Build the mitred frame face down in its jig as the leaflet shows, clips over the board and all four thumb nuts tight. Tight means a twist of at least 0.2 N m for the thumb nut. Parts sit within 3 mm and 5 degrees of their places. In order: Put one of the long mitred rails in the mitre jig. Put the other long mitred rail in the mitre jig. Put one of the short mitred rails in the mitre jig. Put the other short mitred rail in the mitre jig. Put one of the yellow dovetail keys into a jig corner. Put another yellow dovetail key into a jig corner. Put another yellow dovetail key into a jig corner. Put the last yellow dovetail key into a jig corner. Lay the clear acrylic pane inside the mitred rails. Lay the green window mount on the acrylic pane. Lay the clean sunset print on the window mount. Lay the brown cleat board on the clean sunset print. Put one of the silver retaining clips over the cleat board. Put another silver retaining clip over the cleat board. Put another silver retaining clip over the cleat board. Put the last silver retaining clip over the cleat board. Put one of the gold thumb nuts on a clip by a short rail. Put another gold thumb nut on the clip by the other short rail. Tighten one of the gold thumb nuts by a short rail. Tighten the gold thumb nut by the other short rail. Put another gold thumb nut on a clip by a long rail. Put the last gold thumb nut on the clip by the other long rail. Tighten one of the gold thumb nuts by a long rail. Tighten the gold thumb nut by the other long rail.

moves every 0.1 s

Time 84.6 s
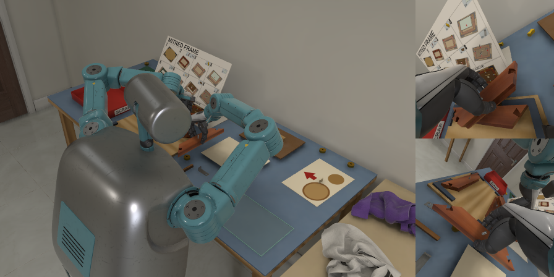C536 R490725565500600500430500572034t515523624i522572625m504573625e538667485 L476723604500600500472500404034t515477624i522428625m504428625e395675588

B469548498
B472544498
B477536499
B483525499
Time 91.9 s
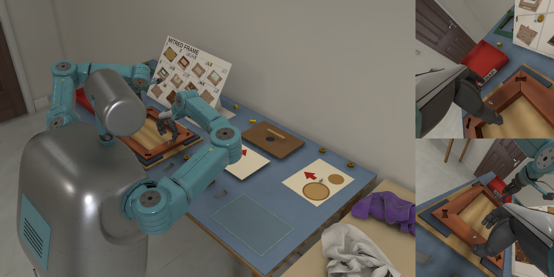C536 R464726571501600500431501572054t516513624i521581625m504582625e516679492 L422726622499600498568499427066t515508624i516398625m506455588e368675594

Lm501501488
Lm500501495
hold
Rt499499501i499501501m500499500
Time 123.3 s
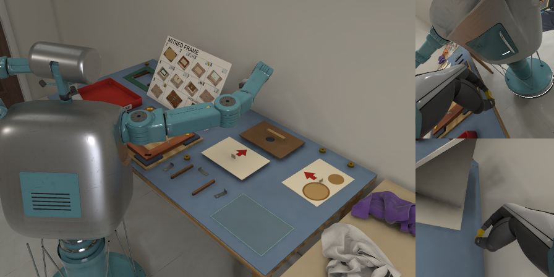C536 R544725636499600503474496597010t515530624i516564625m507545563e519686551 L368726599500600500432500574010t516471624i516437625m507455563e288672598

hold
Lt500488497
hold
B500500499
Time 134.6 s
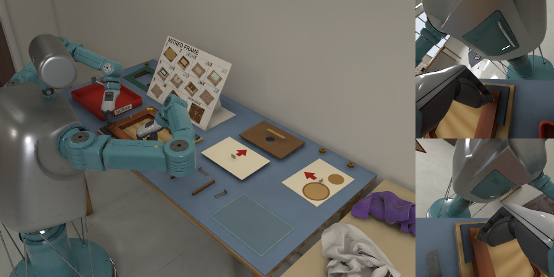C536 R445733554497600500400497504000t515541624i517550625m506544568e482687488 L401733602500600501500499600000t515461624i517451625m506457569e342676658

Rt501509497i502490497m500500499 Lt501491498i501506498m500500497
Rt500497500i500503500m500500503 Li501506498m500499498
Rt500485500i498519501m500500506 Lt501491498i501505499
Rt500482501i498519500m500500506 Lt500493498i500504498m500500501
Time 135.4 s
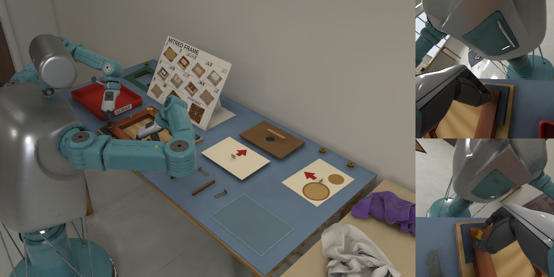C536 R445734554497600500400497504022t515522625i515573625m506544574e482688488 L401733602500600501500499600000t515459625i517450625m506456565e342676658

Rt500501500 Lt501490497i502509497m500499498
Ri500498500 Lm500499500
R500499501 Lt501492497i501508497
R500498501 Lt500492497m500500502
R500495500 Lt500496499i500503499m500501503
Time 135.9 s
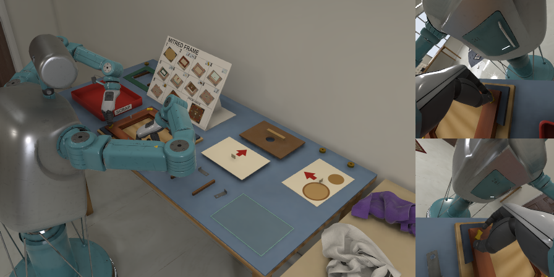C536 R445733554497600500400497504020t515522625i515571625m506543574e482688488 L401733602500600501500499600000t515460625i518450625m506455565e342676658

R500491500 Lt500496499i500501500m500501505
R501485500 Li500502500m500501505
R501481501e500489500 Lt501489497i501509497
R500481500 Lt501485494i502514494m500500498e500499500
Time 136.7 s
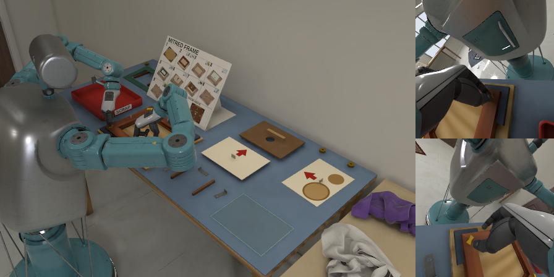C536 R445722554497600500400497504020t515522625i515571625m506543574e481683488 L401733602500600501500499600000t515459624i518449625m506456566e342675658

Lm500500497
Lm500499498
Lm500499498
hold
Lm500499499
hold
Lt502487495i502513495
Lt501495497i500504498m500501503
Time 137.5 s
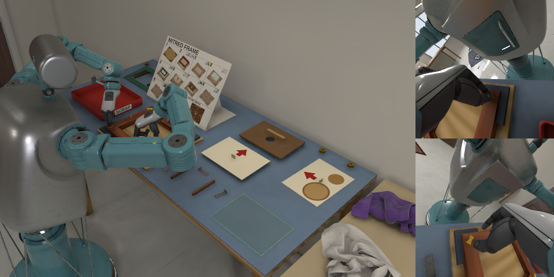C536 R445722554497600500400497504020t515522625i515571625m506543574e481683488 L401733602500600501500499600000t515458624i519449626m506455563e342675658

Lt500509500i498490501m500501506
Lt500518500i498480500m500502509
Lt500518501i497478500m500501508
Lt500516501i497477500m500500506
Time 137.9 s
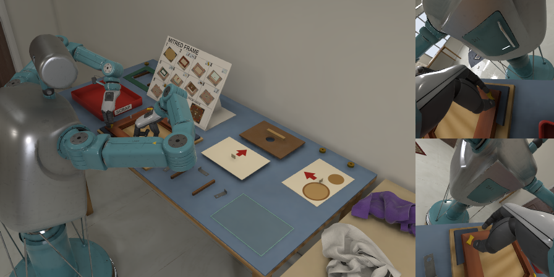C536 R445723554497600500400497504020t515522625i515571625m506543574e481683488 L401733602500600501500499600015t515475625i516433625m506457573e342675658

Lt500506500m500500502
Lt500501500i499498501m500500501
Li500504501
hold
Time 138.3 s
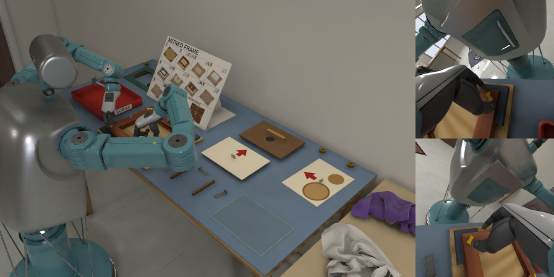C536 R445722554497600500400497504020t515522625i515571625m506543574e481683488 L401734602500600500500500600021t515478625i515426626m506457574e342676658

L500499500
Li500503500
L500497500
L500493500i500501500
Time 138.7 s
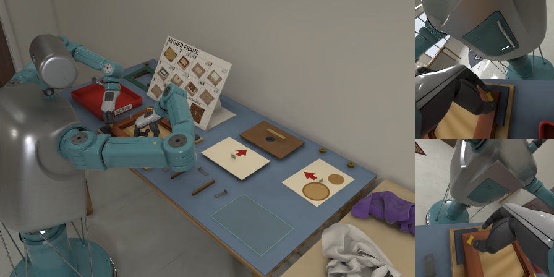C536 R445722554497600500400497504020t515522625i515571625m506543574e481683488 L401733602500600501500499600019t515477625i515429626m506457574e342676658

L500488500
L500483500
L500481500
L500482500
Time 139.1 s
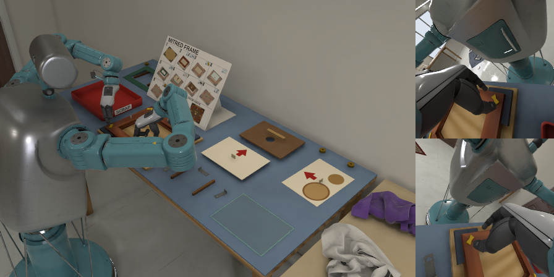C536 R445722554497600500400497504020t515522625i515571625m506543574e481683488 L401726602500600501500499600019t515477625i515429626m506457574e341673658

L500485500
L500491500
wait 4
Li500499500
Lt500504501i500494501
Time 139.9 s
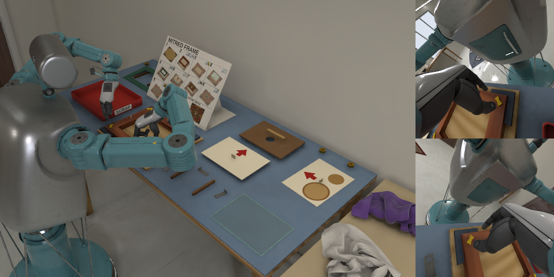C536 R445723554497600500400497504020t515522625i515571625m506543574e481683488 L401723602500600501500499600019t515477625i515429626m506457574e341672658

Lt500515501i500482501
Lt500527500i500473499
Lt500529498i500475498
Lt501521497i501482497
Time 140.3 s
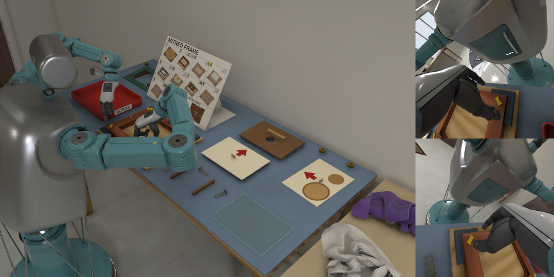C536 R445723554497600500400497504020t515522625i515571625m506543574e481683488 L401723602500600501500499600057t515502625i515403626m506457574e341672658

hold
Li500497499
hold
hold
Rt500496500i500506501
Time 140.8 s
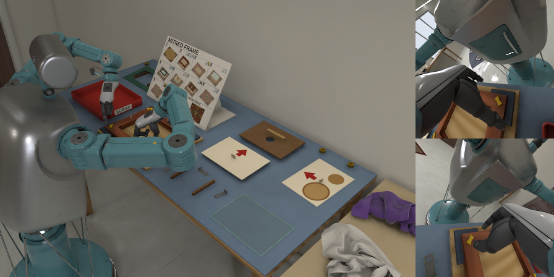C536 R445723554497600500400497504020t515522625i515571625m506543574e481683488 L401723602500600501500499600071t516512623i515394624m506457574e341672658

Rt499485502i499517502
Rt500473500i500524500
Rt500471498i500524498
Rt501479497i501518497
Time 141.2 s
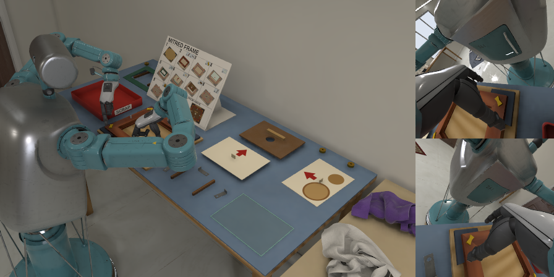C536 R445723554497600500400497504062t515494625i515599626m506544574e481683488 L401723602500600501500499600071t516512623i515394624m506457574e341672658

hold
Rt500496499
hold
hold
Le501509502
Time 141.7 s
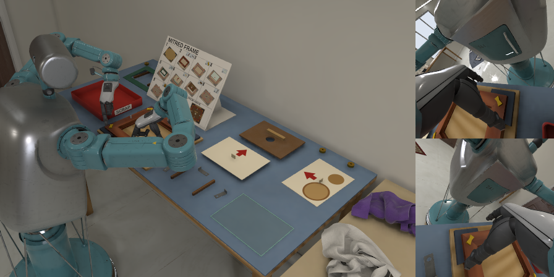C536 R445723554497600500400497504072t515487623i516605624m506544574e481683488 L401723602500600501500499600071t516512623i515394624m506457574e341672658

Le502521504
Le504528504
Le504530503
Le505531502
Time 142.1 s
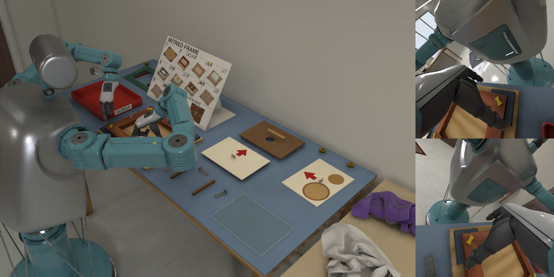C536 R445722554497600500400497504072t515487623i516605624m506544574e481683488 L401723602500600501500499600071t516512623i515394624m506457574e342682659

Le506531500
R510500502500505500500t500506501i500496501 L508501499500493500500t500490501i500504501e507529499
R529501504500516501500t500511501i500490501 L524501496499478500500t500485501i500510501e507517498
R548503506501527502500t500513501i500489501 L539502493498465499500t499485498i500511501e506504498
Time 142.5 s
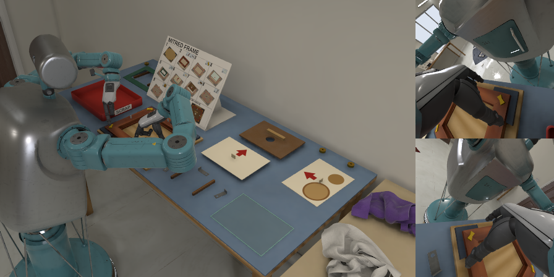C536 R450723555496600500401496513065t515492624i516600625m506544574e481683486 L405723601500600500486500599060t516503624i515400625m506457574e345693659

R561503508501533502500t500512501i499487496 L546502492498457499500t499488493i500513497e507494498
R566503509501536502500i499487489 L548503491498454498500t500488485i500513489e510490497
R568504510501537502500t500502498i500487483 L550503491497452497500t501490485i501514483e515487495
R569504509502537501500t500505493i501490486 L550502490498452497500t501490489i501511486
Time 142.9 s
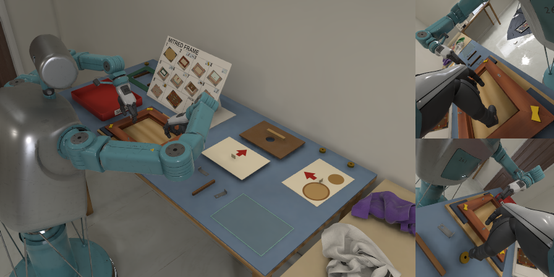C536 R476724559493600504420492559044t515504625i515581615m506544574e480685479 L425724598502600498429503571034t516487611i515419615m506457574e350689657

R568504508502537501500t501510486i502490493 L549502490498453497500t501488495i501510493
R568504509502538501500t501511483i502490498 L550502490499453496500i501510498
R568504510502538500500t500509487i501489500 L550503490500453496500t501492500i501508500
R563503509502535499500t500510494i500495500e502497507 L551503490500452495500t500501499i500501499m500500499
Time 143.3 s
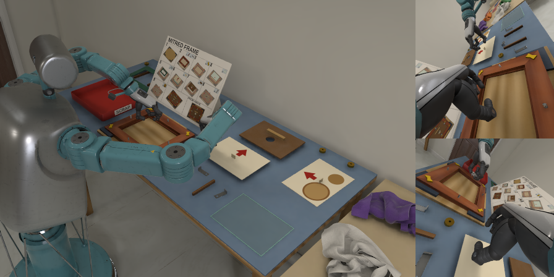C536 R505726563495599509461489592025t516516608i517569608m506544574e480686480 L445725594506600499401506512016t517475607i517431608m506457574e366684649

R552502507502529499500t501510498i500496500 L551503490501452495500t500505500i500501500m500499500
R536501506502520499500t500506500i500499500 L546502491502456496500t500501500i500504500
R517501503501510499500t500499500i501497499m500500499 L539502492502463497500t500497500m500500501
Rt500498500i500499500m500499500 L528502494502473498500
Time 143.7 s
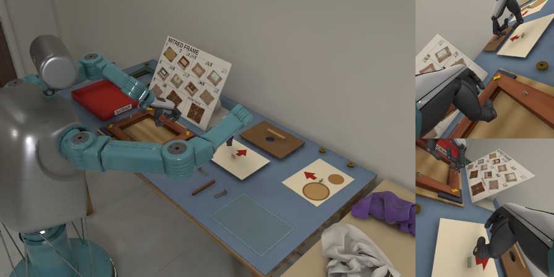C536 R521727565498599512490488599015t516524607i518566608m506544574e481686482 L465726590510599504413511452016t517476607i517434608m506456574e386682629

R500499501t501503500m500500501 L513501497502486499500t501495500i500501500
Rm500500501 L503500500t500500499i500501500e503495493
Rt501505500 Lt500498499i500504499m500500498
Rt500501499i500498499 Lt500498500i500501500m500500499
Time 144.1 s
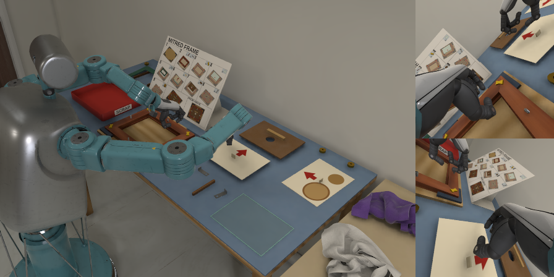C536 R521726565499599512491488599012t517527607i517565608m506543575e481685482 L468726590510599507420512442012t517473606i518436608m506457574e390681623

Rt500501500i500500499 Lt500498500i500502499 B500499500
Rt500500499i500499499 Lt501500500i500498500m500500501 B501493493
Rt500503499i500497499m500500498 Lt501500500 B504482480
Rt500505498i501494498m500500497 L502500498500500500500 B506468464
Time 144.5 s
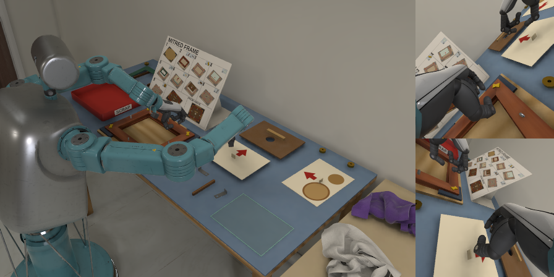C536 R524726559500599512493488599010t517528606i518564607m506543574e482685477 L472726585511599507418513444010t518472606i518436607m506457574e395681620

Rt500501501i500501501m500501500 B508455451
Rt500499501m500500502 B509446442
Rm500500502 B509441436
B509441435
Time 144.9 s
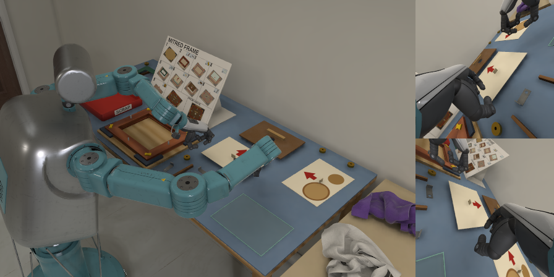C536 R546727513501599512510488599009t517529606i518564608m506543574e491685439 L499726547511599505410512459010t518471606i518435607m506457574e429681595

B509444438
B508451446
L499500501 B507461457
B505473470
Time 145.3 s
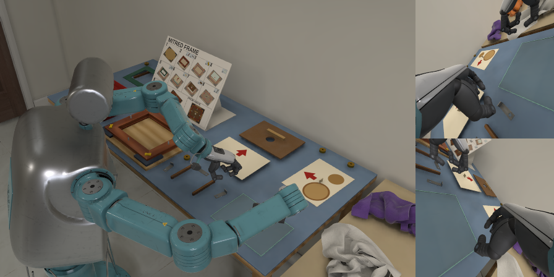C536 R560727464503599512526487596010t517529606i518565608m506543574e492686401 L519726506512599503404512474010t518471606i518435607m506457574e457681565

B502487485
hold
hold
hold
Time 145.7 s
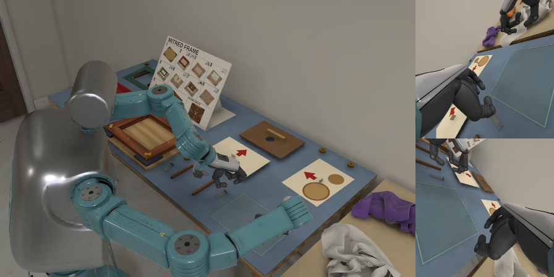C536 R560726458504599512529488595010t517529606i518565608m506543574e492686396 L521726500512599503404513477010t518471606i518435607m506457574e461681560

hold
hold
hold
R500514501 L500515500
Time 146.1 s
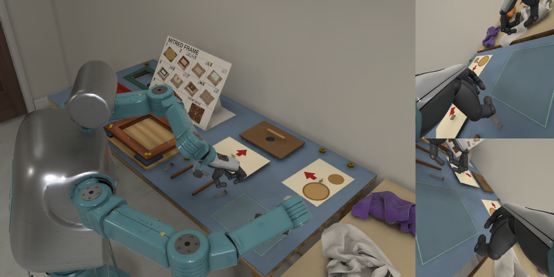C536 R560726457504599512529488595010t517529606i518565608m506543574e492686396 L521726500512599503403512477010t518471606i518435607m506457574e461681560

R501526502 L501527500
R501523501 L501522500
L500508500
hold
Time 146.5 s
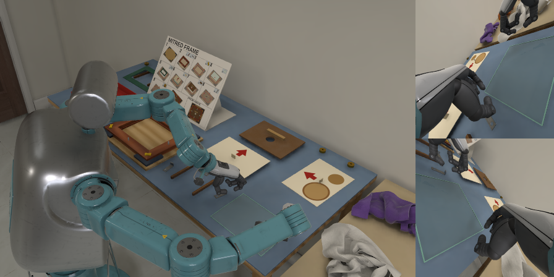C536 R561734458504599512529488595010t517529606i518565608m506543574e492688396 L521734500512599503403512477010t518471606i518435607m506457574e462686560

hold
hold
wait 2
R499500501 L500499501
hold
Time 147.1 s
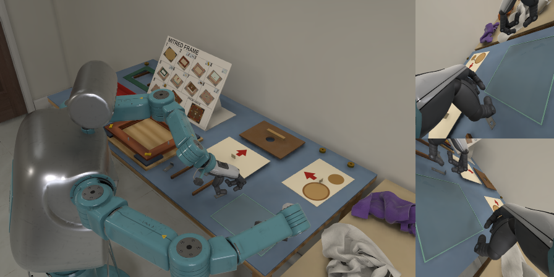C536 R561734458504599512529488595010t517529606i518565608m506543574e492688396 L521734500512599503403512477010t518471606i518435607m506457574e462686561

hold
L499500500
hold
hold
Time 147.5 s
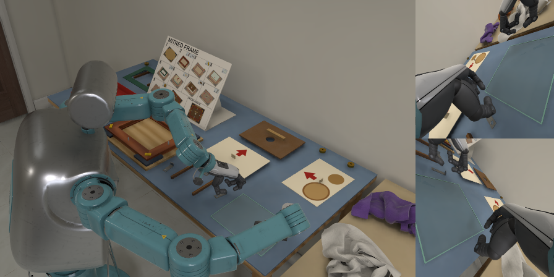C536 R561734458504599512529488595010t517529606i518565608m506543574e492688396 L521734500512599503403512477010t518471606i518435607m506457574e462686561

R500514500 L501515501
R500528501 L501528501500501501500e500524501
R500533501 L500532501e500528501
R500526501 L500526500500500500500e499525499
